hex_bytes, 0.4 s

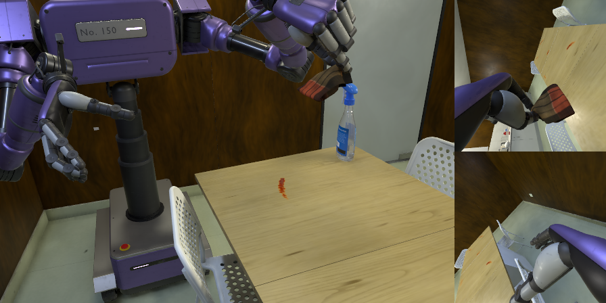R -338 295 812, 87 39 -30, -44 37 -82, 168, tips 26 -19 216, 37 182 218, 7 183 219, -22 184 213, -49 181 180. L 300 159 922, 64 77 9, -30 14 94, 0, tips 27 -67 218, 30 -95 221, 11 -79 110, -18 -75 98, -39 -74 89. Camera 1272, -2 40 92, 100 6 0

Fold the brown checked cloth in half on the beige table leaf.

803804804800800800000800800800800800800800800800800800800800800800857815867800800800FFF800800800800800800800800800800800800800800800
